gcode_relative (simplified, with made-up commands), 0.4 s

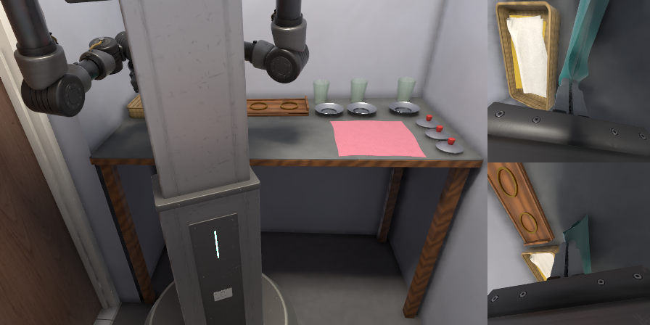R 357 -103 127, 38 -22 -90, -78 45 -44, 2. L 447 54 127, 38 -22 -90, -78 45 -43, 3. Base. Camera -693 76 511, 82 -24 -52, -31 -95 -5

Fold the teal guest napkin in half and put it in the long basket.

T1 G91 G1 X34.7 Y25.0 Z-0.9 A0.0 B0.2 C3.5 S0.3
T2 G91 G1 X26.1 Y28.8 Z-0.2 A0.0 B0.0 C3.0 S0.4
